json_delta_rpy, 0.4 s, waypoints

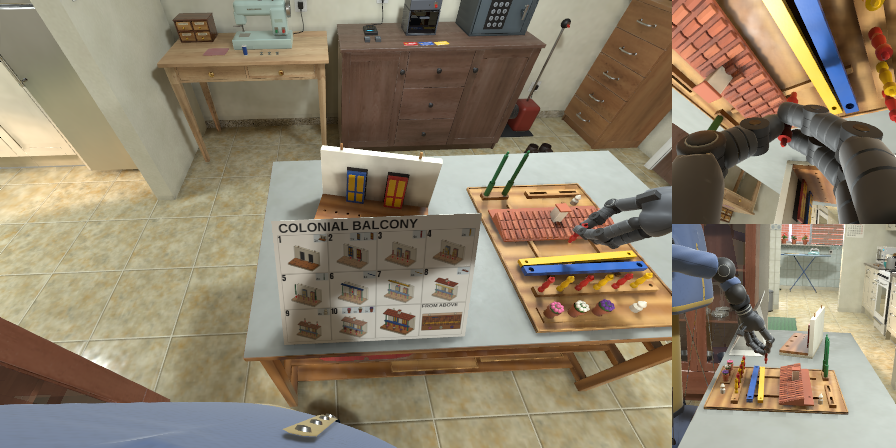R 789 -367 928, 24 43 -87, -97 18 -18, 0, tips 0 -11 175, 15 3 175, -15 14 179. Base. Camera 128 21 1483, 60 25 -76, 38 -93 -1

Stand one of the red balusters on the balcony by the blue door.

{"arm": {"position": {"x": -20.3, "y": 153.2, "z": 5.6}, "rotation": {"roll": 0.4, "pitch": 0.0, "yaw": 0.1}, "thumb": {"thumb_x": 0.0, "thumb_y": 9.7, "thumb_z": -4.0}, "index": {"index_x": 0.0, "index_y": -1.6, "index_z": -0.8}, "middle": {"middle_x": 0.0, "middle_y": -15.1, "middle_z": -6.0}}}
